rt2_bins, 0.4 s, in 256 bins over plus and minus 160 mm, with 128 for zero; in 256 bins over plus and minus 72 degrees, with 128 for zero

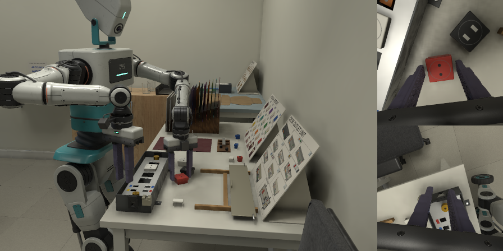R 362 -422 149, 1 0 -100, -96 28 0, 30. L 443 -97 28, 0 0 -100, 74 68 0, 63. Base. Camera 822 -1288 579, -27 93 -26, 96 28 1

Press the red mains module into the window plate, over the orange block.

0 128 128 128 128 128 128 195 128 128 128 128 128 128 178 128 128 128
